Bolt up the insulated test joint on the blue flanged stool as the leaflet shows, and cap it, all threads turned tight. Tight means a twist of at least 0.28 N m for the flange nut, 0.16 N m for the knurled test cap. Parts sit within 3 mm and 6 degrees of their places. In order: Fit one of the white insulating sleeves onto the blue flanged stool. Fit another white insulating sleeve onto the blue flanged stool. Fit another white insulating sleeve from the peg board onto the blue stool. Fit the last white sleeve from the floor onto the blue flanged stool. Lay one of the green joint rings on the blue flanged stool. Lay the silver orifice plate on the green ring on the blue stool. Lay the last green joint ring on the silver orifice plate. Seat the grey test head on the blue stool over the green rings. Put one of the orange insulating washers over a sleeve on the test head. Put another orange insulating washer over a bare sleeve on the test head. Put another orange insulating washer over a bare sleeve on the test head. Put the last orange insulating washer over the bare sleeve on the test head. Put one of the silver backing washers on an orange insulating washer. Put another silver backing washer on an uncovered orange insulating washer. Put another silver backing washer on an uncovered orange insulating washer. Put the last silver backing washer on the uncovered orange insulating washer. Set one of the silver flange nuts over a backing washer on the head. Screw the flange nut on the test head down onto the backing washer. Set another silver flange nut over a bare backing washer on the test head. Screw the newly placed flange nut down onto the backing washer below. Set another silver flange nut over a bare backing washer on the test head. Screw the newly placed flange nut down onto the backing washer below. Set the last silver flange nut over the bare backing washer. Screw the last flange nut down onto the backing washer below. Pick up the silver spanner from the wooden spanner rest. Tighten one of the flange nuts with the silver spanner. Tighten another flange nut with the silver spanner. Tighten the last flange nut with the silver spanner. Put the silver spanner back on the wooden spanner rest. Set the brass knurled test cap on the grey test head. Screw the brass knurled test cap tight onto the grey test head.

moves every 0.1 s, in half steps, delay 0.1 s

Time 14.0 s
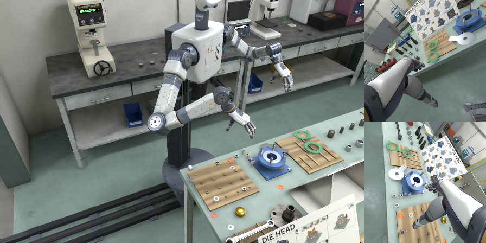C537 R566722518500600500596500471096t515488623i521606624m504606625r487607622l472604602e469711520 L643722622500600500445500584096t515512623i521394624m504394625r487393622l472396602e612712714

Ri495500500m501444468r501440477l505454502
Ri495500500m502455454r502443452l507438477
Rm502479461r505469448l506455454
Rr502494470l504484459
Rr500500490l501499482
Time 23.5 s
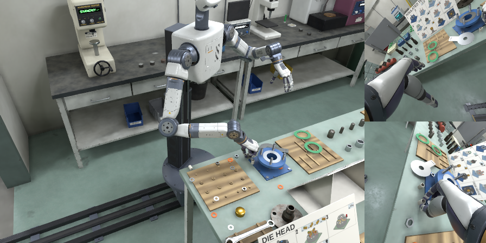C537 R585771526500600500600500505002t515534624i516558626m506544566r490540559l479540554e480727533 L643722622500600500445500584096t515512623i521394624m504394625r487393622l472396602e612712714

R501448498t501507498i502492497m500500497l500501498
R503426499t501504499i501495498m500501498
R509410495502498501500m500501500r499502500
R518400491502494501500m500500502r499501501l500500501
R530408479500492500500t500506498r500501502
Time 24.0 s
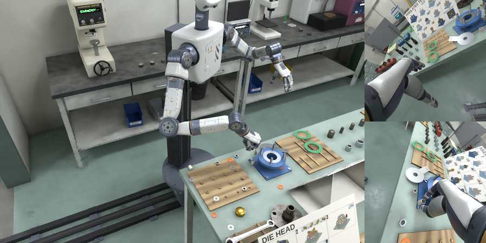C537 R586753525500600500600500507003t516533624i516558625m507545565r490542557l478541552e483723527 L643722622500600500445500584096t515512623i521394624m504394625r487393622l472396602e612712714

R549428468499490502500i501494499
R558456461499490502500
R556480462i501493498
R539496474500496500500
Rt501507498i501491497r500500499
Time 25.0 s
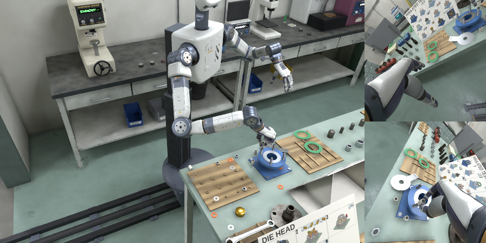C537 R598742517499600499599501513003t515533624i516558626m507544564r489543557l478542552e498718521 L643722622500600500445500584096t515512623i521394624m504394625r487393622l472396602e612712714

Rm500500502
Rr500499502
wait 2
R501506498
R502510496501500498500
R501514494
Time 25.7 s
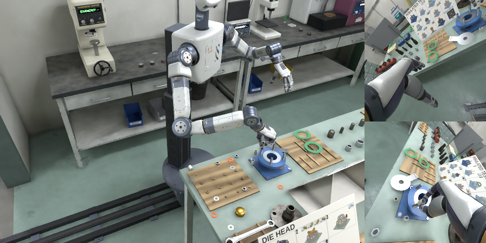C537 R599743516499600499599501513003t516533624i516558626m507544566r490542559l478541553e498719522 L643722622500600500445500584096t515512623i521394624m504394625r487393622l472396602e612712714

R500514496
R501518498
R500526500
R500536500
R500542500
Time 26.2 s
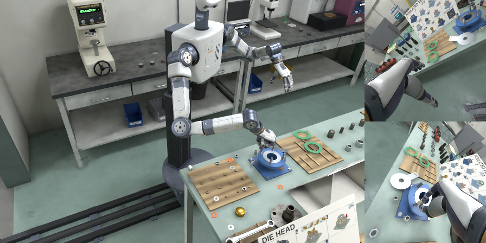C537 R599748516500600500599500513003t516533624i516558626m507544566r490542559l478541553e497720523 L643722622500600500445500584096t515512623i521394624m504394625r487393622l472396602e612712714

R502542501
R502536501
R502522501
hold
Rt501507498m500500501l500500501
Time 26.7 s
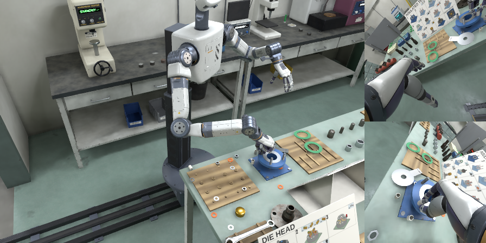C537 R599755516500600500599500513004t515532624i516557626m507544566r490542559l478541553e496721525 L643722622500600500445500584096t515512623i521394624m504394625r487393622l472396602e612712714

Rt501509498i500494498
Rt502510497i501493497m500500499r500501499l500501499
Rt501505499i501497499m500500499r500500499l500500499
Rt500499500i500501500r500499500
Rt500498500i500503500r500499501
Rt500496500i499505500
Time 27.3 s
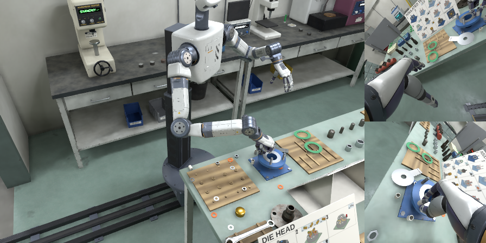C537 R599756516500600500599500514005t515531625i516557626m507544566r490541559l478541553e496721525 L643722622500600500445500584096t515512623i521394624m504394625r487393622l472396602e612712714

R500502500t500492500i499511500m500500502r500500502l501500502
Ri499509500m500501503r500500503l500500503
Rt500499500i499505500m500501504r500500503l500500503
Rm500500502r500500503l500500503
Rm499500502
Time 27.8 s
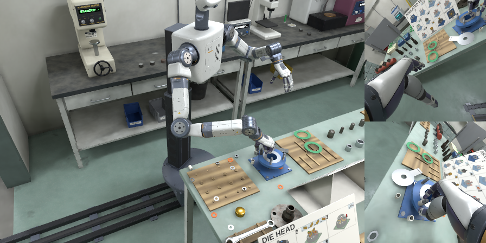C537 R599756516500600500599500513016t515525625i515568625m507545570r490541563l478540557e496722525 L643722622500600500445500584096t515512623i521394624m504394625r487393622l472396602e612712714

R500498500m499500502r500500502
R500482500r500500502l501500501
R500452500m500500502
R499434502498496499500m500500502r500499501
R497434512496490498500l500499501
R495462524495480497500
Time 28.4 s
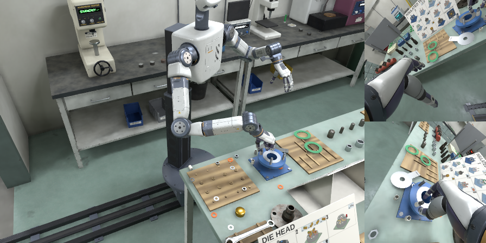C537 R599747516501600499599500515015t515526625i515568625m506544572r490540566l479540558e497719522 L643722622500600500445500584096t515512623i521394624m504394625r487393622l472396602e612712714

R493498537491470496500m500499501
R491526542487462494500e486510511
R489538546486460493500m500499501
R489538546486460493500m500500501
R489538546487460494500
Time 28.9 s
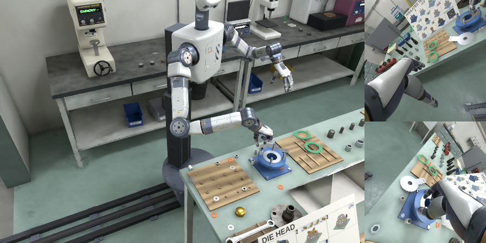C537 R597749525506599490591498541015t515526625i515568625m506543574r490540566l478539559e494720523 L643722622500600500445500584096t515512623i521394624m504394625r487393622l472396602e612711714

R490536544487462494500
R491534542487464494500
R490528535489470495500
R493520523494478495500
R496512513497488496500
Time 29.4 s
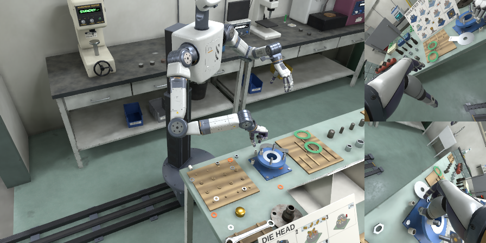C537 R595756535515597483575500566015t515526625i515568625m506543574r490540566l478539559e491721524 L643722622500600500445500584096t515512623i521394624m504394625r487393622l472396602e612711714

hold
hold
hold
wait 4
R504516500
R508532497
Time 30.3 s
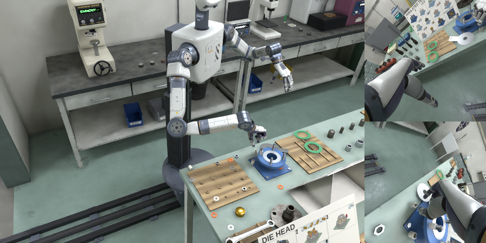C537 R595757536517597483573500569015t515526625i515568625m506543574r490540566l478539559e491721525 L643722622500600500445500584096t515512623i521394624m504394625r487393622l472396602e612711714

R511552496499500502500
R512560493
R512554494
R507542495
R502522496
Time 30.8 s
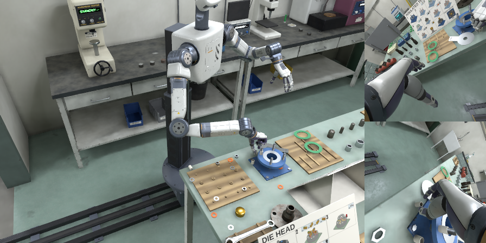C537 R598769534516597483573500569015t515526625i515568625m506543574r490540566l478539559e493724528 L643722622500600500445500584096t515512623i521394624m504394625r487393622l472396602e612711714

hold
hold
Rt500506500i500495500
hold
Rt500506500i501494500
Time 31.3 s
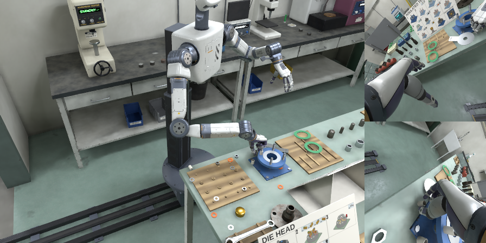C537 R597771534516597482573500569009t515530625i515564626m506544574r490540566l478539559e493724528 L643722622500600500445500584096t515512623i521394624m504394625r487393622l472396602e612711714

Rt500505500i501494500
Rt500505500i501494500
Rt500505500i501494500
Rt500504499i500496499
Rt501508497i501492497m500500498r500501498l501500498
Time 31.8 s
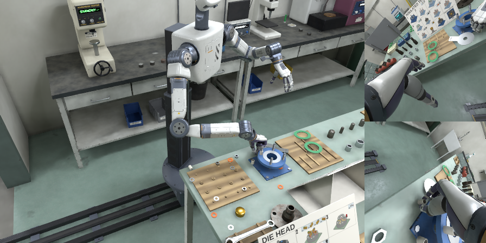C537 R597771534516597482573500569003t515534625i516560626m506544574r490540566l478539559e493724528 L643722622500600500445500584096t515512623i521394624m504394625r487393622l472396602e612711714

Rt501511496i501489496m500500497r500500497
Rm500500497r500500497l501501497
Rm500500497r500500497
Rt500506498i501494498m500500497r500500497l500500498
Rm500500497r500500497l500500498
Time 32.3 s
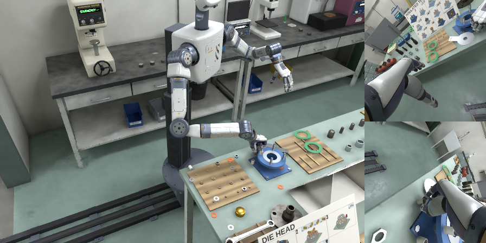C537 R597771534516597482573500569001t515535624i516558626m506544570r490540561l479540555e493724528 L643722622500600500445500584096t515512623i521394624m504394625r487393622l472396602e612711714

Rm500500497r500501498
R499490502l500501499
R497472505
R494448508
R491426509
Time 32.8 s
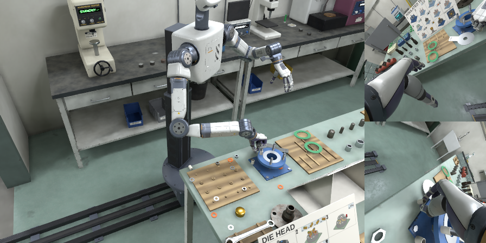C537 R597768535516597482573500569001t515535624i516558625m506544567r490541560l478541554e493724527 L643722622500600500445500584096t515512623i521394624m504394625r487393622l472396602e612711714

R501410503500498500500
R519402493500496500500
R541410480500494500500t501507498i501493498
R559428469502492501500t501506499i501494499
R575452459501492503500
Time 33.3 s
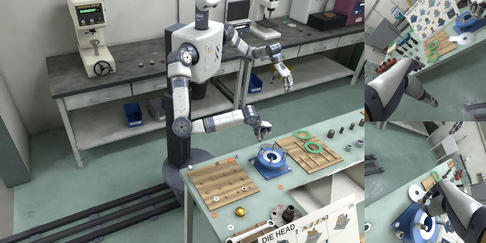C537 R603745532517597483570500571001t515535624i516559626m506544567r490541560l478541554e501717521 L643722622500600500445500584096t515512623i521394624m504394625r487393622l472396602e612711714

R586478450499492502500i501494498
R574494458500494500500t501507498i501492497
R540500477t501509497i501492497m500500499r500501499l500500499
Rt501510497i501491497m500501498r500501498
R498500499498500499500t501509498i501492498m500500497l500501498
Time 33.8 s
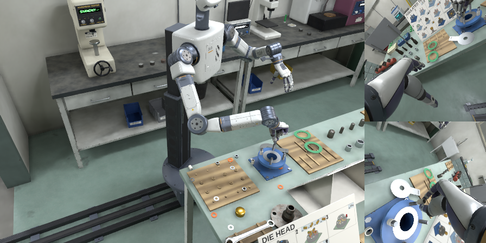C537 R616742525517597484567500574001t515535624i516558626m506544566r490542559l478541553e516713520 L643722622500600500445500584096t515512623i521394624m504394625r487393622l472396602e612711714

Rt501506498i501494498m500500499l501500499
R500500500m500500501l501500501
Rt500506498r500500501
hold
hold
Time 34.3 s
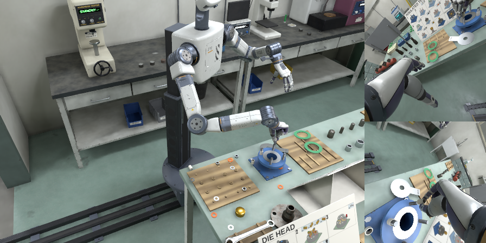C537 R616742525517597483567501574001t515535624i516558625m506545566r490542559l479541553e515713520 L643722622500600500445500584096t515512623i521394624m504394625r487393622l472396602e612711714

hold
hold
R502504501
R503510504
R504514506
R503516504
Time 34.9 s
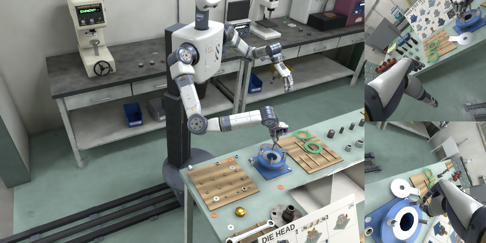C537 R616744525517597484567501574001t515535624i516558625m506545566r490542559l479541553e516713520 L643722622500600500445500584096t515512623i521394624m504394625r487393622l472396602e612711714

R502520501
R500526500
R499536502m500499501r500500501l500499500
R499544502t500503499i500498499m500499500r499500500
R499554502t501504499i500497499m500500499r500500499l500500499
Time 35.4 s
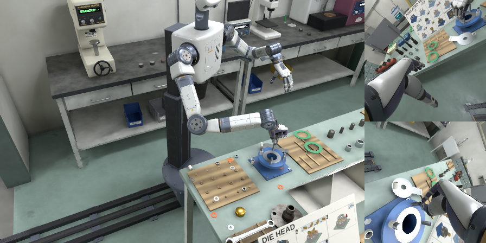C537 R617747525518597483567500574000t514540623i517553624m506544566r490542559l479541553e515715521 L643722622500600500445501584096t515512623i521394624m504394625r487393622l472396602e612711714

R504564502t503505500i501496499m500501498r500501498
R505564498t504505499i501494498m500501498r500501498l500501498
R505564498t505506499i501493498m500500498r500501498
Rm500500498
hold
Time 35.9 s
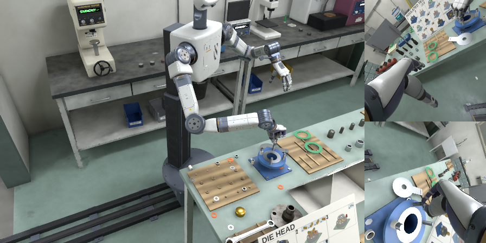C537 R616748526520596482568500574000t511541621i517553624m506545564r490543557l478541552e514715522 L642721623501600499445501584096t515512623i521394624m504394625r487393622l472396602e612711714

hold
hold
R508552497t506511498i502490496m500500501
R508538497t506514496i502487494m500499502r500499501l501500501
R508516497t506515496m500499503r500499502l501499502
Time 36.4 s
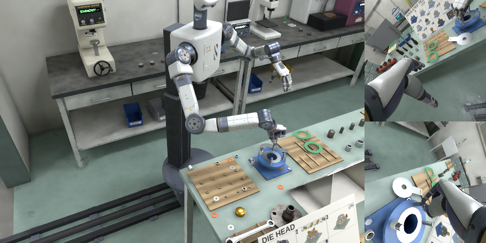C537 R616748526519596482568501574000t511540622i517551624m507545563r490543556l478541551e515715521 L642722623501600499445501584096t515512623i521394624m504394625r487393622l472396602e612712714

R508492497m500500502
R508466497t505509498i501493497m500500502r500499502l501499502
R505446498t503498500i499505500m500498504l500499504
R500444500t503486502i498516502m500498505r500499506l500499503
R497460501t502485502i498516502m500498504r500499506
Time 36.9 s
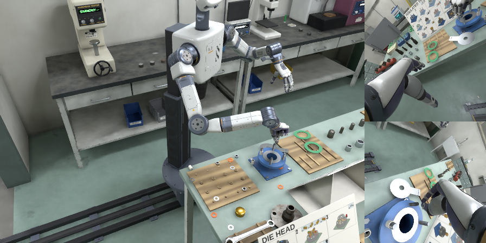C537 R617741525517597483567501574000t513540623i517553623m507543569r490541560l479540555e517712519 L644722622500600500445500584096t515512623i521394624m504394625r487393622l472396602e612711714

R500480500m500500502l500500502
Rt500495500m500500502
Rr500500501l500500502
Rm500501502l500500502
hold
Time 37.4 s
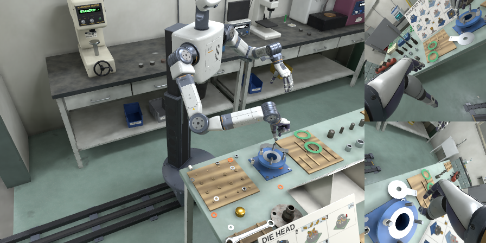C537 R617737525517597483567501574013t515526624i515567625m507542572r490540565l478539558e517711519 L643722622500600500445500584096t515512623i521394624m504394625r487393622l472396602e612711714

hold
Rm499501501
hold
hold
R496500498502504501500
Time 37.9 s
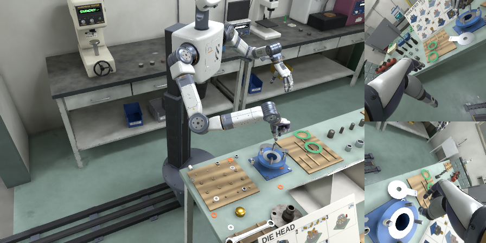C537 R617737525517597483567501574014t515526624i515568625m506543574r490540566l478539559e517711519 L643722622500600500445500584096t515512623i521394624m504394625r487393622l472396602e612711714

R493500497502510501500
R486500493504520502500
R480500490505528503500
R475500488508536506500e473516505
R473502487508540506500
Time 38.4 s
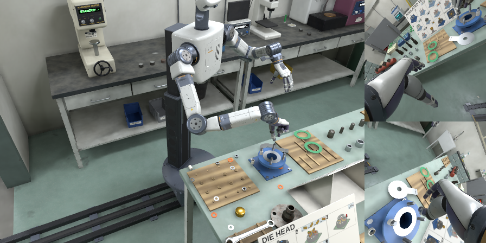C537 R614737524513598484577500564015t515526624i515568625m506543574r490540566l478539559e513713519 L643722622500600500445500584096t515512623i521394624m504394625r487393622l472396602e612711714

R472500489508542506500
R473500487508542506500
R471500486509540504500
R471500486510540503500
R470502488510542503500
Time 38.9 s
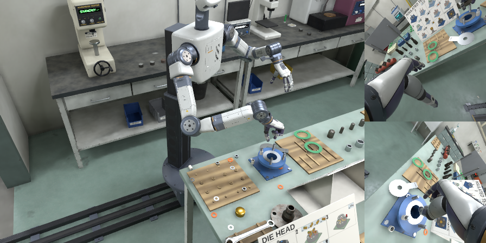C537 R607737521504599489594500534015t515526624i515568625m506543574r490540566l478539559e505716520 L643722622500600500445500584096t515512623i521394624m504394625r487393622l472396602e612712714

R471500486510542503500
R471500486509542500500
R471500486509540500500
R470502488511540501500
R471502486510540503500
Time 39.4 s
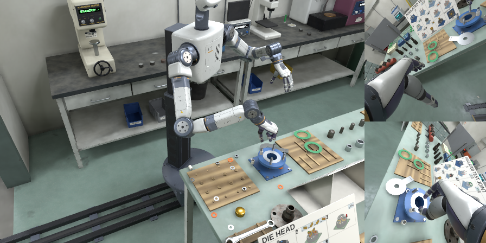C537 R600737518501600497600499499015t515526624i515568625m506543574r490540566l478539559e498719522 L643722622500600500445500584096t515512623i521394624m504394625r487393622l472396602e612712714

R473506487509542500500
R475512488508542497500
R477518491508540497500
R481524493509540495500
R484526492507540495500
